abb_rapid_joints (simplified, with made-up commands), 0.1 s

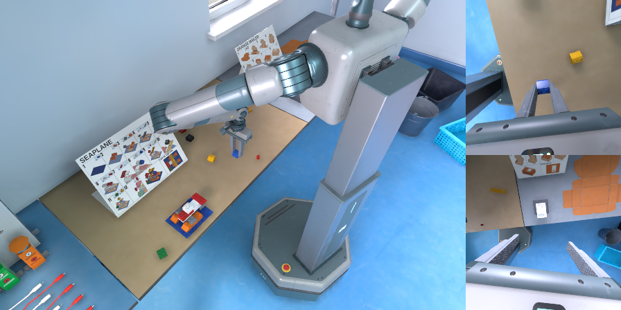R joints -4 124 8 123 121 -75 33, 414 -439 549, 0 0 -100, 0 -100 0, 128. L joints 56 49 -110 128 -139 71 17, 333 228 75, 0 -1 -100, 96 27 0, 31. Torso joints 887. Base. Camera -468 846 1168, 54 -40 -74, -59 -80 0
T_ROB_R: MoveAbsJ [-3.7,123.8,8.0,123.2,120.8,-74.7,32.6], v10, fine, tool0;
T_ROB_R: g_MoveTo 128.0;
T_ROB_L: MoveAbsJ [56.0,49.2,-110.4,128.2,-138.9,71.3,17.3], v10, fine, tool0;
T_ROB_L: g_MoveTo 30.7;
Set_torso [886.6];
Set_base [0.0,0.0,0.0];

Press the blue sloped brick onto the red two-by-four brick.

T_ROB_R: MoveAbsJ [-3.7,123.9,8.0,123.2,120.9,-74.8,32.6], v10, fine, tool0;
T_ROB_L: MoveAbsJ [57.1,62.1,-113.4,131.8,-140.5,65.8,10.3], v600, fine, tool0;
T_ROB_L: g_MoveTo 20.7;
Set_base [0.0,-0.1,0.0];
